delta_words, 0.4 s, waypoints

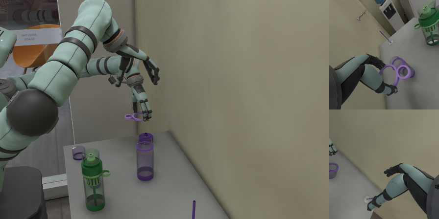R -73 321 856, 0 100 0, 95 0 31, 81, tips 13 -10 103, 18 89 104, 3 90 105. L -87 568 1157, 0 100 0, -59 0 81, 60, tips 13 -3 104, 18 -76 105, 3 -77 105. Base. Camera 1606, 0 43 90, 100 -1 0

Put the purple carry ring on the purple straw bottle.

R tipaway 0 L right 16 down 30 near 66 tipnear 1 close 14t501485500i499510500m500505500 B500500500
